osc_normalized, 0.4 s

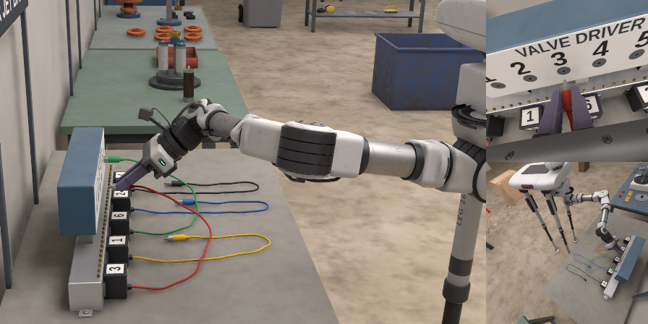R 813 -423 142, 74 -21 -64, -27 -96 0, 13. Base. Camera 1155 1042 760, -36 -86 -35, -93 38 3

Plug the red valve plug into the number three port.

[0.081, -0.028, 0.011, 0.000, 0.000, 0.000, 1.00, 0.000, 0.000, 0.000]
